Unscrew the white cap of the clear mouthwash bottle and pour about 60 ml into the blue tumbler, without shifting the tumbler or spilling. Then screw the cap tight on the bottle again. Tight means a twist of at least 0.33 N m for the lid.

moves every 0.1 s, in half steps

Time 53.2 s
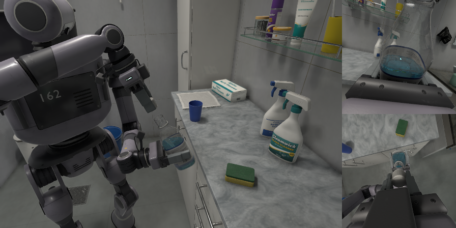C530 R483568380542591502513496401036e406535333 L512607381597477512512497401073e448630445

R510522498
R512530499
R514530499
R510524500
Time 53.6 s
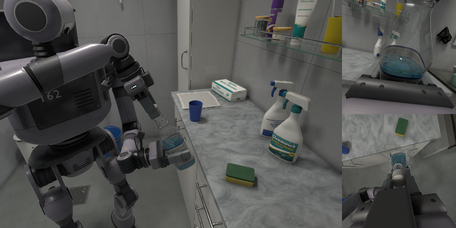C530 R486574379542591502513496401036e408538333 L512607381597477512512497401073e448630445

R508518500
R504512501
R504510501
hold
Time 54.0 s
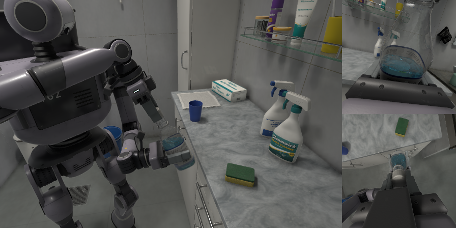C530 R487576380542591502513497401036e408539333 L512607381597477512512497401073e448630445

hold
R500504500
hold
hold
